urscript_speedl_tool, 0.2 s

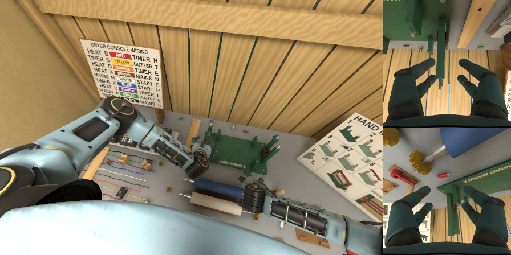R 289 702 155, 39 82 41, -71 -2 71, 60, tips 18 -38 131, 19 38 131, -19 38 131, -19 -38 131. L 61 640 330, 20 62 76, -97 1 24, 43, tips 18 29 131, 19 -29 131, -19 -29 131, -19 29 131. Base. Camera 1617, 0 84 55, 100 0 0

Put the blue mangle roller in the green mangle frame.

speedl(in_tool([0.133, 0.102, -0.042, 0.52, 0.67, 1.07]), a=5) # right
rq_move(118) # right
set_thumb([0.000, 0.000, 0.000]) # right
set_index([0.000, 0.000, 0.000]) # right
set_middle([0.000, 0.000, 0.000]) # right
set_ring([0.000, 0.000, 0.000]) # right
speedl(in_tool([-0.118, 0.198, -0.093, 0.00, 0.00, 0.00]), a=5) # left
rq_move(159) # left
set_thumb([0.000, 0.000, 0.000]) # left
set_index([0.000, 0.000, 0.000]) # left
set_middle([0.000, 0.000, 0.000]) # left
set_ring([0.000, 0.000, 0.000]) # left
set_base([0.000, 0.000, 0.00])
